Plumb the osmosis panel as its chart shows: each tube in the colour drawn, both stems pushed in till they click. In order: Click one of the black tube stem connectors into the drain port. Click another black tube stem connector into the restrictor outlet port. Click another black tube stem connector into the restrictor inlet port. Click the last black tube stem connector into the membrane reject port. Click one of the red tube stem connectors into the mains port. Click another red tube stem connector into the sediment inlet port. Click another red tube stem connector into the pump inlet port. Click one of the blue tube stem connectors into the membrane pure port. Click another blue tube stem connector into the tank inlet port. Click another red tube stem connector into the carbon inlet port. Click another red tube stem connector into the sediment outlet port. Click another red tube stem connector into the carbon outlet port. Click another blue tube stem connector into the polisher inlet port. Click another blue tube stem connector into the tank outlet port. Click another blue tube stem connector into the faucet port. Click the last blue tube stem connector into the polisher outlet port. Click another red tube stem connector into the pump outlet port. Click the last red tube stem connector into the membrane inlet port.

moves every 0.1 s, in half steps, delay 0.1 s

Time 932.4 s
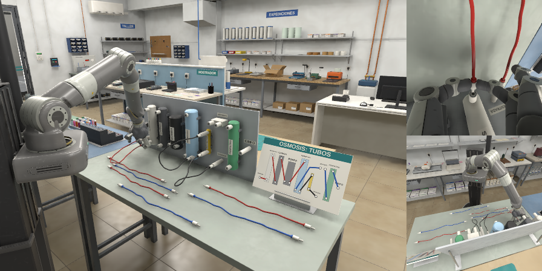C518 R405651658496589546428466560006t500483658i530589679m500512661r470588679e414521555

R512498512495500504500t500511494i500504498r500504498
R508500509
R505500507
R504500505i500502499r500502499
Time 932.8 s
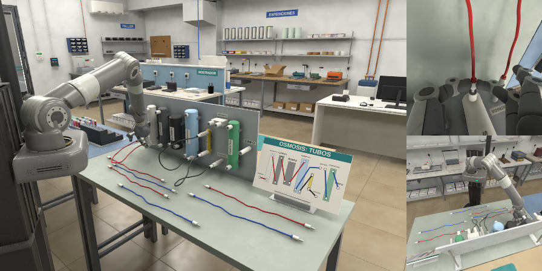C518 R407651660494590543429466561006t500483658i530592677m500512661r470592677e418525554

R506500506
R508500507
R507500508m500481488r500501500
R508498509t500514492i500501500m500477485
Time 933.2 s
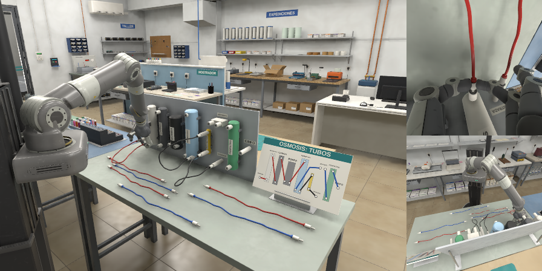C518 R408651661494590543429466561006t500483658i530594676m500512661r470594676e419527555

R510498511t500516490m500474482
R513498510t500518488m500471479
Rt500520487m500468476
R508498507t500522485m500466473
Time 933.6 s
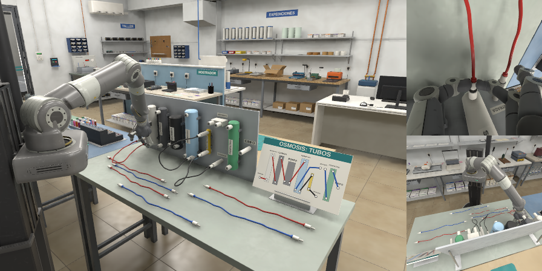C518 R408651662494590543429466561006t500483658i530595676m500512660r470595676e419528555

hold
hold
R513498510
R515498514
R518498517
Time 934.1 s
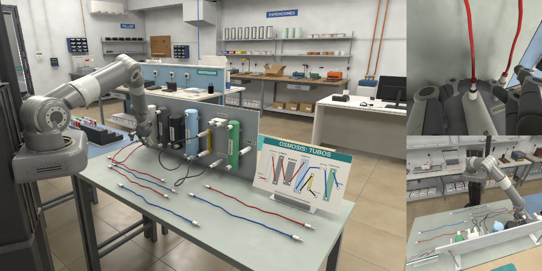C518 R409651662494590543429466561006t500483658i530595676m500512660r470595676e419528555

R521498519
R525496521
R526496522
hold
